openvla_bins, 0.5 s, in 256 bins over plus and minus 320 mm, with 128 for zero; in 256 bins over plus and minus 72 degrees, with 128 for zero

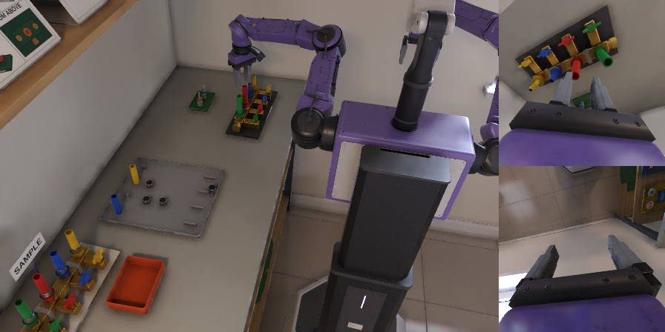R 587 -367 1501, 0 73 68, -97 -17 19, 94. L -26 -325 1623, 0 73 69, -78 43 -45, 36. Base. Camera 1046, -1 -73 -68

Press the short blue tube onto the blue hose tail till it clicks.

128 128 128 128 128 128 255 99 148 97 131 109 115 97 128 128 128
